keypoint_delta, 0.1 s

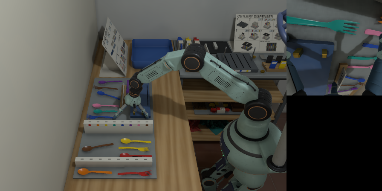R -61 1096 1135, -18 98 6, -92 -19 34, 142, tips 0 -110 127, 96 55 129, -96 56 128. Base. Camera 1973, 1 65 76, 100 -2 0

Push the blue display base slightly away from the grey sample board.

R500500509500500502499500499t500501501i500500500m500500500 B500500500
